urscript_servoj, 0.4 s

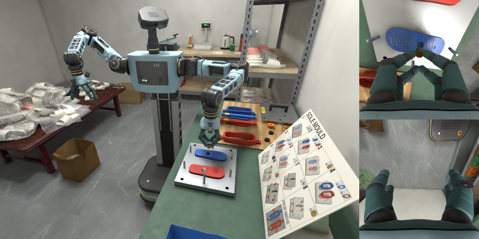R joints 25 132 -21 135 -56 71 112, 303 -360 197, 0 0 -100, 0 100 0, 112, tips 19 -66 131, 19 66 131, -19 66 131, -19 -66 131. L joints 98 74 -103 101 -89 85 -58, 454 380 87, -1 0 -100, 10 -100 0, 10, tips 19 14 130, 19 -13 131, -19 -5 130, -19 6 130. Torso joints 683. Base. Camera 1185 431 603, -85 -22 -48, -23 97 -3
servoj([0.4349, 2.3058, -0.3751, 2.3539, -0.9715, 1.2387, 1.9509]) # right
rq_move(0) # right
set_thumb([0.019, -0.066, 0.131]) # right
set_index([0.019, 0.066, 0.131]) # right
set_middle([-0.019, 0.066, 0.131]) # right
set_ring([-0.019, -0.066, 0.131]) # right
servoj([1.7131, 1.2943, -1.8050, 1.7701, -1.5482, 1.4767, -1.0056]) # left
rq_move(232) # left
set_thumb([0.019, 0.014, 0.130]) # left
set_index([0.019, -0.013, 0.131]) # left
set_middle([-0.019, -0.005, 0.130]) # left
set_ring([-0.019, 0.006, 0.130]) # left
set_torso([0.683])
set_base([0.000, 0.000, 0.0000])

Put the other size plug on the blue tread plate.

servoj([0.4329, 2.3048, -0.3762, 2.3540, -0.9732, 1.2370, 1.9513]) # right
servoj([1.6771, 1.2831, -1.8308, 1.7638, -1.5643, 1.4073, -1.0138]) # left
rq_move(255) # left
set_thumb([0.019, 0.004, 0.127]) # left
set_index([0.019, 0.003, 0.124]) # left
set_middle([-0.019, 0.007, 0.123]) # left
set_ring([-0.019, -0.008, 0.123]) # left
set_base([0.000, 0.000, -0.0004])
